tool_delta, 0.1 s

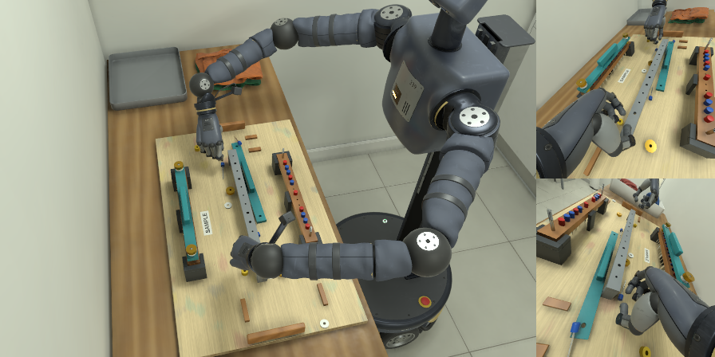R -131 1091 1072, 18 98 1, 5 0 -100, 9, tips 17 30 107, 18 65 108, 7 44 74, -10 40 66, -22 39 59. L -8 1040 671, 31 90 31, 83 -9 -55, 9, tips 17 -30 107, 18 -64 108, 6 -43 74, -10 -40 66, -21 -40 59. Base. Camera 1143, 1 75 67, 100 -1 0

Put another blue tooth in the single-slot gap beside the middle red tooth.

R498500509500500500501t500500500i500500500m500500499r500500500l500500500 L500500500500500500499t500500500i500500500m500500500r500500500l500500500 B500500500
